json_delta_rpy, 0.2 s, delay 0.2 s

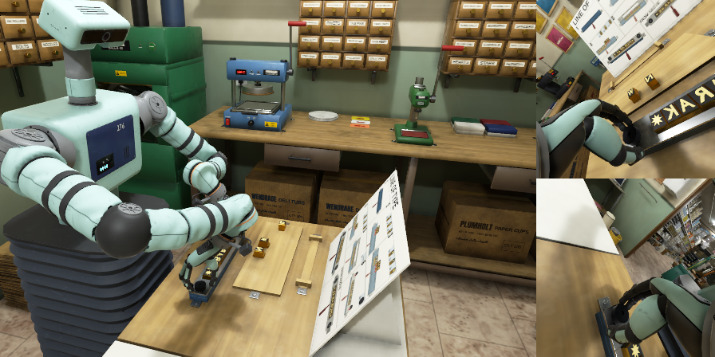R 378 -133 38, 0 0 -100, -86 -51 0, 36, tips 13 15 105, 20 64 106, 5 64 105. L 373 125 38, 1 0 -100, -96 -29 -1, 36, tips 13 -15 104, 20 -63 105, 5 -64 105. Base. Camera 705 -784 631, -23 89 -40, 97 25 1

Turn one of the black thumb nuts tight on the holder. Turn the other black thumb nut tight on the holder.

{"right": {"grip": 0.30, "thumb": {"thumb_x": 0.0, "thumb_y": 1.5, "thumb_z": 0.0}, "index": {"index_x": 0.0, "index_y": -3.2, "index_z": 0.0}, "middle": {"middle_x": 0.0, "middle_y": -2.6, "middle_z": 0.0}}, "left": {"grip": 0.32, "thumb": {"thumb_x": 0.0, "thumb_y": -1.5, "thumb_z": 0.0}, "index": {"index_x": 0.0, "index_y": 1.5, "index_z": 0.0}, "middle": {"middle_x": 0.0, "middle_y": 1.2, "middle_z": 0.0}}}
